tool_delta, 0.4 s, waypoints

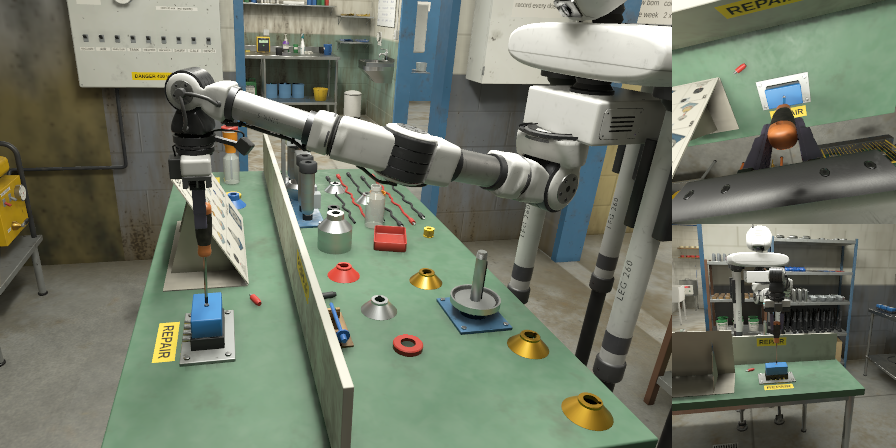R -229 352 857, 0 100 0, 24 0 -97, 31. Base. Camera 608, 1 38 92, 100 -3 0

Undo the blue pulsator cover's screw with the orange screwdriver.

R500500504500500500490 B500500500
